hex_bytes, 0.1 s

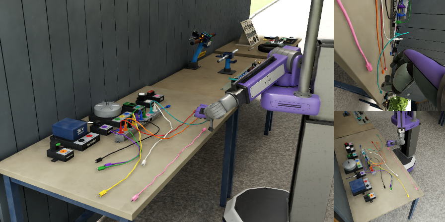R 213 737 1768, 35 59 73, -87 -7 48, 11, tips 18 27 104, 17 69 105, 6 36 87, -9 32 79, -18 32 70. Base. Camera 805, 0 37 93, 100 -1 0

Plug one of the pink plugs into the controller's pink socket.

8377FE81A7E98017EFEAF80082780080C7CE7F9800800800800800800800800800800800800
